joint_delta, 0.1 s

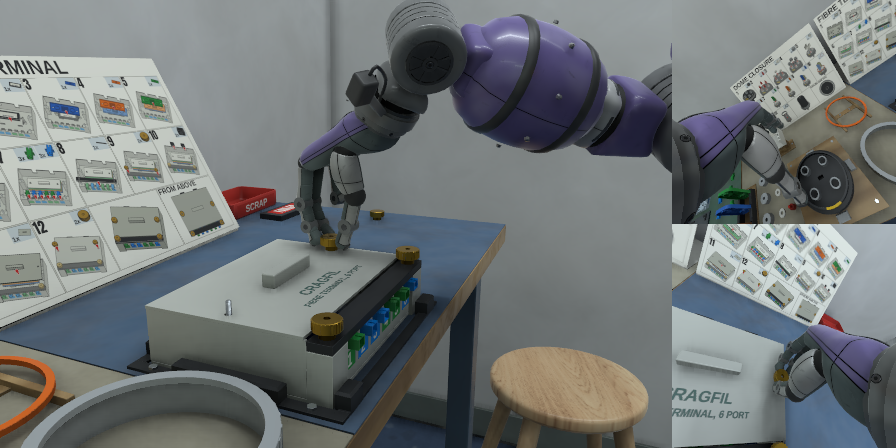R joints 21 22 -29 116 -7 -87 52, 423 -157 72, 1 0 -100, 94 -34 1, 16, tips 15 31 124, 25 62 125, 5 61 125, -10 43 55. L joints 64 91 -57 125 62 -55 43, 411 353 255, 0 0 -100, -100 0 0, 96, tips 15 12 123, 21 -106 124, 4 -106 125, -13 -107 122. Torso joints 511. Base. Camera 156 400 245, 41 -88 -25, -91 -42 -1

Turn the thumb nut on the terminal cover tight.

R501517500503530519472502t499499500i500501500m500502500r500500500 B500500500
